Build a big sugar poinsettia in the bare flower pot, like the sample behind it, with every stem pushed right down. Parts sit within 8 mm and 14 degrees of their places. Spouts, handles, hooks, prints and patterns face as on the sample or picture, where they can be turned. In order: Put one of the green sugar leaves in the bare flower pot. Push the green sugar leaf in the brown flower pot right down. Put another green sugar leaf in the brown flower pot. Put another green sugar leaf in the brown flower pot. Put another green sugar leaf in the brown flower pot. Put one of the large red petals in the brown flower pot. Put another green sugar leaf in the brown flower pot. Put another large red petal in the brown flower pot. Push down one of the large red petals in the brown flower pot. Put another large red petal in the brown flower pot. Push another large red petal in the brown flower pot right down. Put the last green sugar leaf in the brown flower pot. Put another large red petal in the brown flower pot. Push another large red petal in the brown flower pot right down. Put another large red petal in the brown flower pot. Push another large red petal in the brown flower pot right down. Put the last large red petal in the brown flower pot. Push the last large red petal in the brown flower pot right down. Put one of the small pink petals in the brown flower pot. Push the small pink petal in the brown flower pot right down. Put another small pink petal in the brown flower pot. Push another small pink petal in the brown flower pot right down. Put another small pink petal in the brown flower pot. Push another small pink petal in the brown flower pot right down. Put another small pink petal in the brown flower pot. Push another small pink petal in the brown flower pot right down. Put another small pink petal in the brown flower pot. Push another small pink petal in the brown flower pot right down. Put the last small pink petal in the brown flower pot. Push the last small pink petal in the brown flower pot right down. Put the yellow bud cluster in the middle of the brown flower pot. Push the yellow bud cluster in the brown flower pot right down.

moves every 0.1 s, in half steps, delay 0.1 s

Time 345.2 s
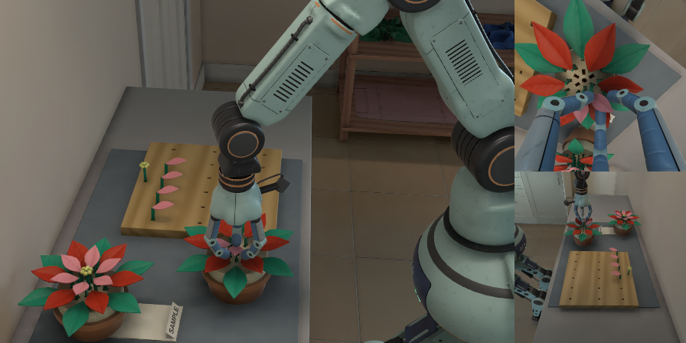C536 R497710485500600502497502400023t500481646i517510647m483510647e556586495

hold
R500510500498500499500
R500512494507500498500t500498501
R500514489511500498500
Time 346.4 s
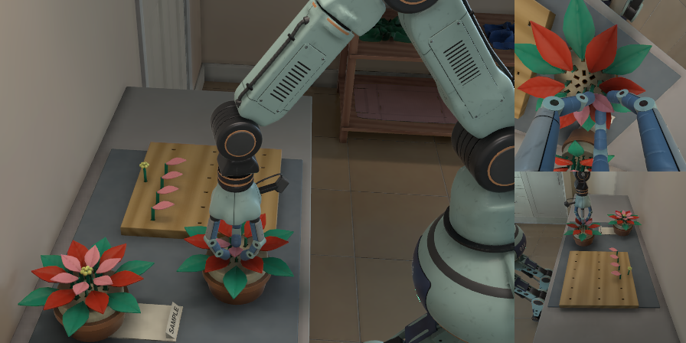C536 R496711485500600501497501400022t500482645i517510647m484510646e556587496

Ri488493494
Rt500508497i487492493m512492493
R499512496498500499500t500509497m513492493
R501512492503500499500
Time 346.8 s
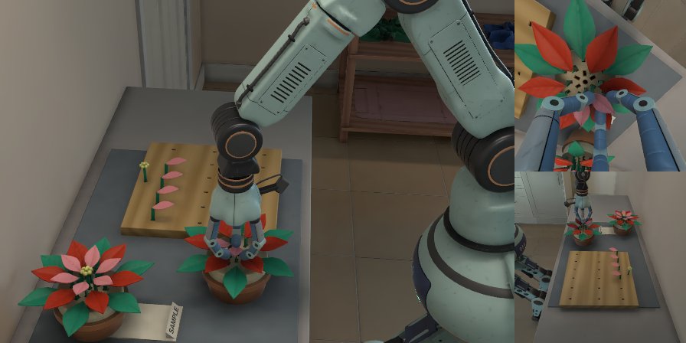C536 R496711485500600502497502400020t500482645i516509646m484509646e555587496

R500514487507500498500
R500514489504500499500i487493493
R500514494
R502512501489500500500
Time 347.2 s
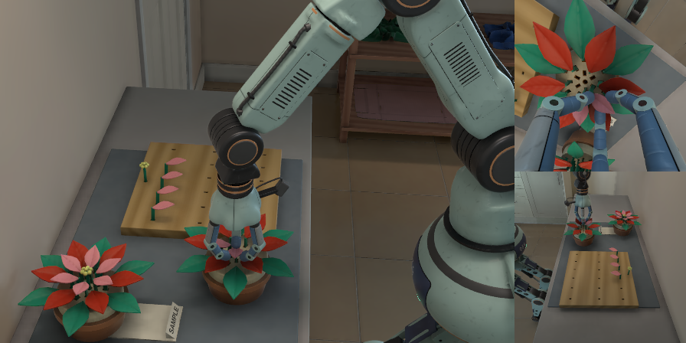C536 R496711485500600507497507400020t500482645i516508646m485508646e555587494

R501512503485500499500t500509497i488494494m511494494
R500512500492500499500
R500512494500500500500
R499512491
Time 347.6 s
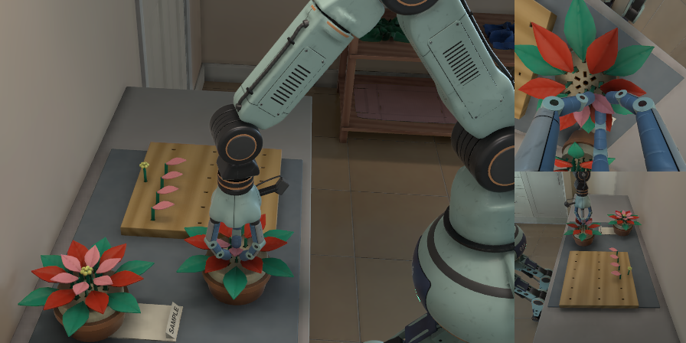C536 R497712485501600504497504400019t500482645i515509646m486509645e555587495

Rt500508497i491494495m509494495
Rt500508497i492495495
Rt500507498m508495496
Ri494496497m506496497
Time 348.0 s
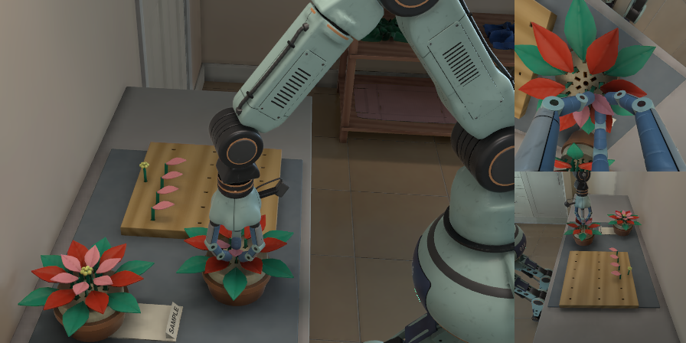C536 R496712485501600505497505400016t500482645i513508645m487508645e555588495

hold
Rt500506498i496497498m504497498
Rt500504499i498498499m503498499
R501504498t500501500i499499500m501499500
R501500498t500499500i501501500m499501500
